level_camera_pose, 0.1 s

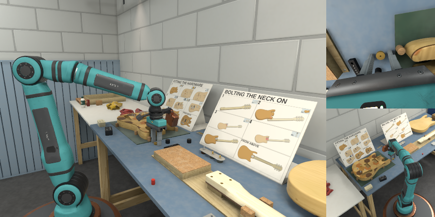R -35 392 998, 0 100 0, -58 0 82, 40. Camera 405, 0 22 98, 100 0 0
R491598499500600500442500582040

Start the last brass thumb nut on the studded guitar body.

R491598499500600500442500582000
